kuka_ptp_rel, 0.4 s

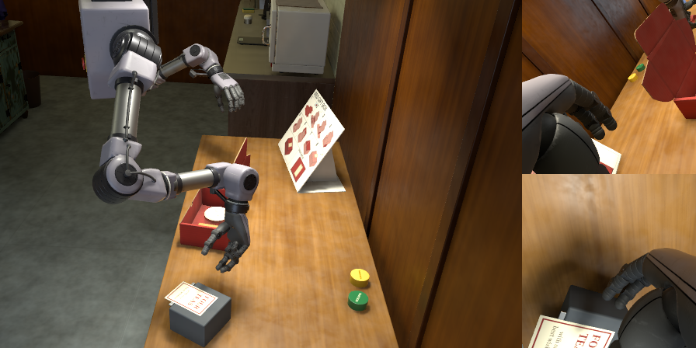R joints -31 50 120 30 -101 0, 172 -511 923, -72 -46 -52, 55 8 -83, 65, tips 15 6 124, 24 87 126, 5 87 126, -11 40 66, -27 38 59. L joints -2 33 130 78 -77 -39, 401 192 1050, 12 -32 -94, -32 88 -34, 52, tips 15 -13 124, 24 -81 125, 5 -80 126, -14 -81 121, -35 -81 109. Torso joints 561. Base. Camera -89 -1523 1763, 31 82 -49, 95 -32 5

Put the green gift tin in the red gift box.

R: PTP_REL {A1 4.93, A2 0.33, A3 -4.49, A4 -2.30, A5 6.00, A6 10.63}
R: GRIP(65.8)
